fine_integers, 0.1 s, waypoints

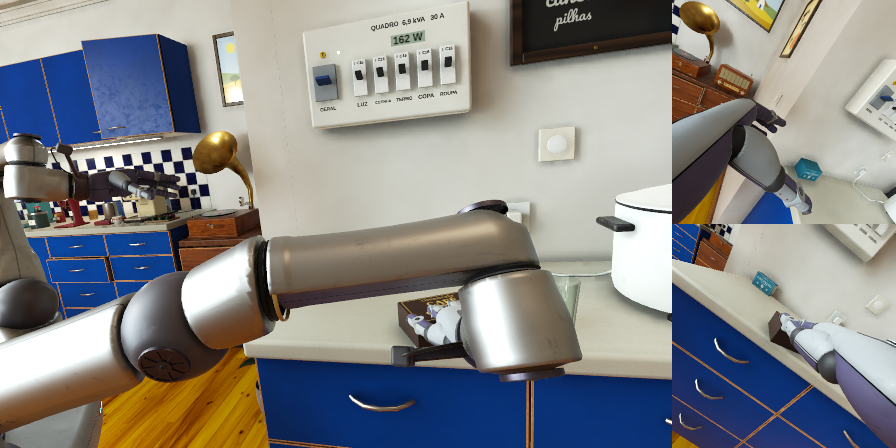R 645 -383 19, 14 28 -95, 52 80 31, 34, tips 66 112 82, 33 159 106, 5 166 114, -22 157 110. L 322 229 289, 86 -39 -34, -45 -88 -14, 106, tips 17 12 136, 28 -115 137, 5 -116 138, -18 -116 134. Camera 341 -732 336, 39 90 -20, 90 -42 -10
64453,-38344,1949,8640,29223,4790,3411,6639,11185,8178,3345,15862,10583,550,16631,11422,-2186,15703,10997,32181,22937,28896,23441,-6901,17050,10560,1653,1209,13575,2840,-11489,13726,550,-11558,13784,-1765,-11606,13377

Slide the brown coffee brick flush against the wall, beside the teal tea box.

64787,-37626,1945,8728,29188,4918,3354,6154,11435,8201,3349,15891,10586,550,16931,11222,-2252,16092,10584,32181,22937,28896,23440,-6901,17050,10560,1653,1207,13576,2840,-11489,13726,550,-11557,13784,-1765,-11606,13377
